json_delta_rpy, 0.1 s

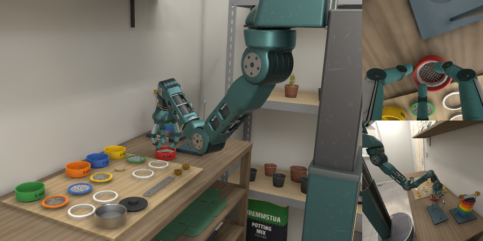R 532 -250 50, 0 0 -100, -66 76 0, 45, tips 0 -30 152, 28 16 154, -26 15 154. Base. Camera -184 979 509, 45 -86 -25, -88 -47 2

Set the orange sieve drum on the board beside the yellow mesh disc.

{"arm": {"grip": 0.29}}
